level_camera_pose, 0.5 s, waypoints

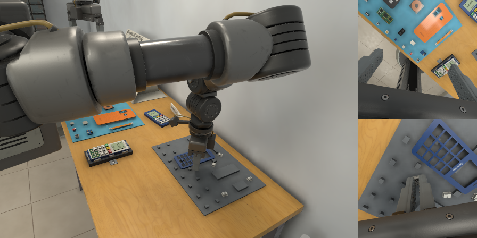R 81 498 572, 0 100 0, 20 0 98, 8. L -312 212 878, 0 100 0, 89 0 -45, 110. Base. Camera 1384, 3 51 86, 100 -5 0
R520625393500600500520500598008 L422553470500600500589500455110 B500500500

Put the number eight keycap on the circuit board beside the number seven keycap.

R497617397500600499545500590006
